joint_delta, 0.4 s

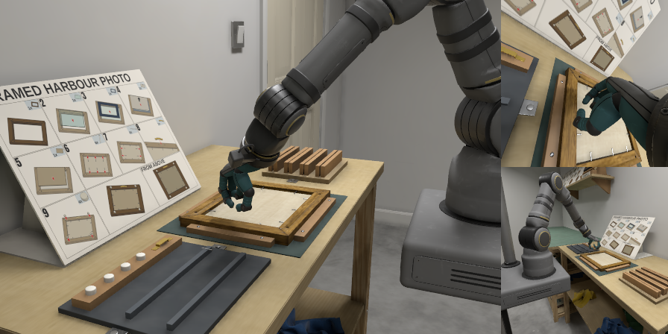R joints -36 22 -1 113 -54 42 107, 460 172 44, -1 0 -100, 86 -51 -1, 4, tips 14 27 91, 15 52 91, 5 36 62. Torso joints 539. Base. Camera 108 904 352, 39 -88 -27, -91 -40 0

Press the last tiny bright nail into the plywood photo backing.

R434752499084743915750499t501500500i500500500m500500500 B500500500
